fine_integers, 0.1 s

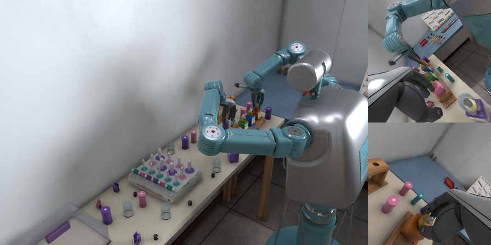R 476 -237 920, 0 0 -100, -4 -100 0, 20, tips 15 30 124, 24 66 125, 6 65 125. L 457 106 998, 0 0 -100, -1 100 0, 36, tips 15 -21 124, 24 -72 126, 6 -72 125. Base. Camera -222 1298 1784, 53 -68 -50, -79 -61 -2
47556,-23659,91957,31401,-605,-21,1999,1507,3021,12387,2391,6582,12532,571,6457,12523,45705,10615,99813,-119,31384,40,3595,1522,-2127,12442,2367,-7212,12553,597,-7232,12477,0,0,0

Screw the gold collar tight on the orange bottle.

47554,-23656,92055,31404,-42,-22,2133,1500,2986,12374,2386,6640,12507,570,6610,12529,45685,10628,99784,-120,31384,40,3587,1538,-2088,12441,2364,-7220,12551,594,-7240,12474,-1,-1,0
